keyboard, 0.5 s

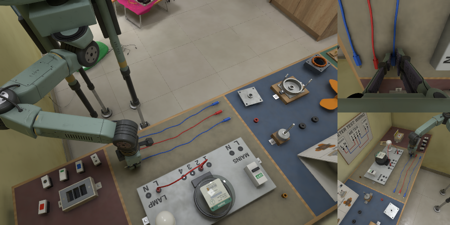R -169 817 250, -8 100 -4, 43 0 -90, 13. Base. Camera 836, -3 86 50, 100 4 0

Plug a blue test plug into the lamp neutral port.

> d2 r17 s1 k3 e4 l4 x13
